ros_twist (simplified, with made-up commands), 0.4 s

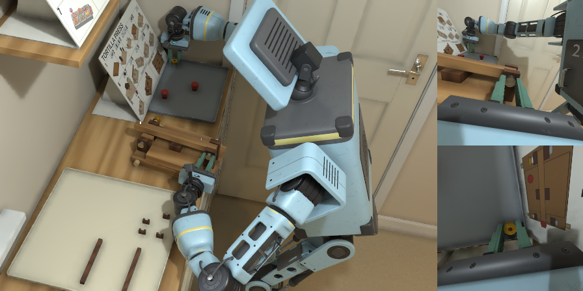R 586 -566 23, -1 -1 -100, 100 1 -1, 24. L 339 18 96, -15 -99 0, -99 15 0, 21. Base. Camera 223 1234 1380, 5 -71 -71, -98 -17 10

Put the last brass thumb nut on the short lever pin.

right_twist: {linear: {x: -0.007, y: 0.053, z: 0.052}, angular: {x: 0.13, y: -0.02, z: -0.02}}
right_gripper: {position: 0.000}
left_twist: {linear: {x: 0.000, y: 0.000, z: 0.000}, angular: {x: 0.00, y: 0.00, z: 0.00}}
left_gripper: {position: 0.000}
cmd_vel: {linear: {x: 0.000, y: 0.000}, angular: {z: 0.000}}
